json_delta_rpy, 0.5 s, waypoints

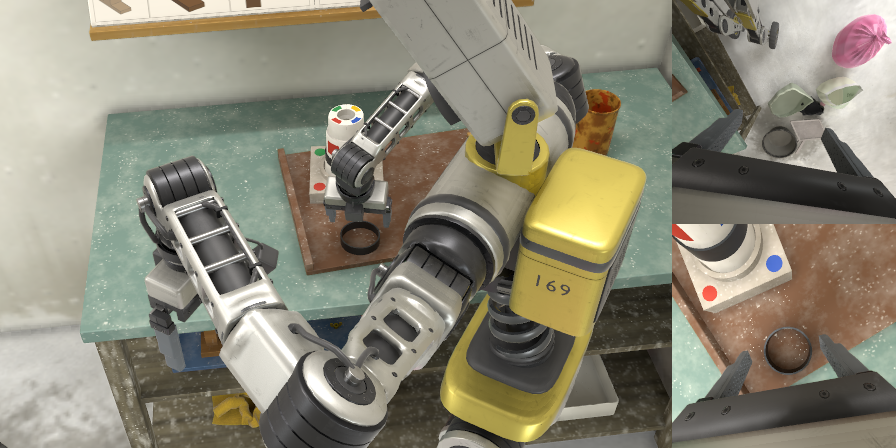R 375 -234 73, 12 -34 -93, -94 -34 0, 94. L 270 343 434, 0 0 -100, 0 100 0, 110. Base. Camera -193 820 1216, 36 -62 -70, -87 -49 -2

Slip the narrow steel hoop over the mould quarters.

{"right": {"position": {"x": -3.4, "y": 3.6, "z": -42.2}, "rotation": {"roll": 1.2, "pitch": 0.7, "yaw": -0.7}}, "left": {"position": {"x": 0.1, "y": 0.0, "z": -0.2}}, "base": {"forward": 0.1, "left": 0.0, "turn_left": 0.0}}
